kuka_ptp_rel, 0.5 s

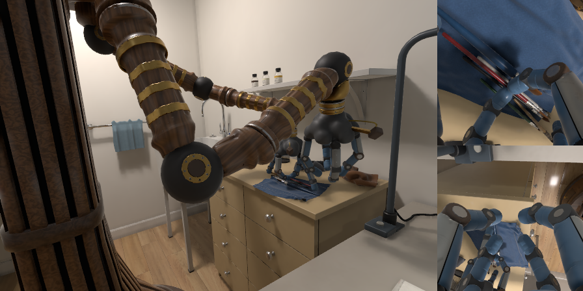R joints 85 24 -73 116 35 -108 -130, 575 -404 284, 21 14 -97, -69 72 -5, 40, tips 0 -30 179, 30 0 179, 0 30 178, -30 0 179. L joints -2 62 -91 61 65 -76 65, 669 -165 173, 0 1 -100, -100 3 0, 0, tips 0 9 163, 121 0 174, 0 -10 163, -126 0 173. Torso joints 463. Base. Camera 0 -781 494, 48 86 -18, 86 -50 -7

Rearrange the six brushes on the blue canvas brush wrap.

R: GRIP(40.1)
L: PTP_REL {A1 -0.12, A2 -0.21, A3 -0.01, A4 -0.28, A5 -0.12, A6 0.21, A7 -0.10}
L: GRIP(0.3)
